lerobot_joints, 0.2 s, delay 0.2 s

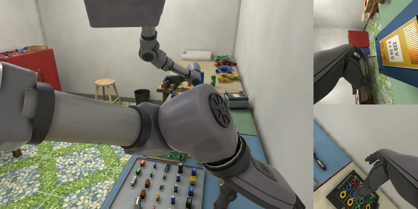R joints -66 53 136 -17 -39 66, 219 -351 1000, 0 0 -100, 100 0 0, 96, tips 15 -12 123, 26 105 124, 5 106 125, -16 106 122, -40 102 103. L joints -11 36 67 10 -110 88, 99 607 877, -66 -31 -69, 44 -90 -2, 26, tips 16 -19 108, 23 -75 110, 5 -44 74, -11 -40 66, -27 -38 60. Torso joints 618. Base. Camera 69 -599 1316, -2 92 -40, 100 1 -2
{"right_j1.pos": -66.2, "right_j2.pos": 53.3, "right_j3.pos": 135.6, "right_j4.pos": -17.0, "right_j5.pos": -39.2, "right_j6.pos": 65.9, "right_grip.pos": 100, "right_thumb_x.pos": 15.0, "right_thumb_y.pos": -12.1, "right_thumb_z.pos": 123.1, "right_index_x.pos": 25.9, "right_index_y.pos": 105.4, "right_index_z.pos": 124.4, "right_middle_x.pos": 5.0, "right_middle_y.pos": 106.3, "right_middle_z.pos": 125.3, "right_ring_x.pos": -16.1, "right_ring_y.pos": 106.2, "right_ring_z.pos": 121.7, "right_little_x.pos": -39.7, "right_little_y.pos": 102.0, "right_little_z.pos": 103.2, "left_j1.pos": -10.9, "left_j2.pos": 36.0, "left_j3.pos": 67.1, "left_j4.pos": 9.7, "left_j5.pos": -109.9, "left_j6.pos": 88.0, "left_grip.pos": 27, "left_thumb_x.pos": 15.6, "left_thumb_y.pos": -18.5, "left_thumb_z.pos": 108.3, "left_index_x.pos": 23.4, "left_index_y.pos": -74.6, "left_index_z.pos": 109.6, "left_middle_x.pos": 5.0, "left_middle_y.pos": -43.7, "left_middle_z.pos": 74.2, "left_ring_x.pos": -11.3, "left_ring_y.pos": -40.0, "left_ring_z.pos": 65.9, "left_little_x.pos": -27.1, "left_little_y.pos": -37.9, "left_little_z.pos": 59.9, "t1.pos": 618.1, "forward.pos": 0.0, "left.pos": 0.0, "turn_left.pos": 0.0}

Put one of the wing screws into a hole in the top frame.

{"right_j1.pos": -66.4, "right_j2.pos": 53.7, "right_j3.pos": 135.6, "right_j4.pos": -17.4, "right_j5.pos": -39.2, "right_j6.pos": 66.7, "right_grip.pos": 100, "right_thumb_x.pos": 15.0, "right_thumb_y.pos": -12.0, "right_thumb_z.pos": 123.1, "right_index_x.pos": 25.9, "right_index_y.pos": 105.4, "right_index_z.pos": 124.4, "right_middle_x.pos": 5.0, "right_middle_y.pos": 106.3, "right_middle_z.pos": 125.3, "right_ring_x.pos": -16.1, "right_ring_y.pos": 106.2, "right_ring_z.pos": 121.8, "right_little_x.pos": -39.7, "right_little_y.pos": 102.0, "right_little_z.pos": 103.2, "left_j1.pos": -20.7, "left_j2.pos": 38.5, "left_j3.pos": 88.1, "left_j4.pos": 19.4, "left_j5.pos": -105.8, "left_j6.pos": 117.8, "left_grip.pos": 27, "left_thumb_x.pos": 15.6, "left_thumb_y.pos": -18.2, "left_thumb_z.pos": 108.5, "left_index_x.pos": 23.4, "left_index_y.pos": -74.7, "left_index_z.pos": 109.6, "left_middle_x.pos": 5.0, "left_middle_y.pos": -43.8, "left_middle_z.pos": 74.7, "left_ring_x.pos": -11.4, "left_ring_y.pos": -39.9, "left_ring_z.pos": 65.9, "left_little_x.pos": -27.2, "left_little_y.pos": -37.9, "left_little_z.pos": 59.9, "t1.pos": 618.0, "forward.pos": 0.0, "left.pos": 0.2, "turn_left.pos": 0.0}
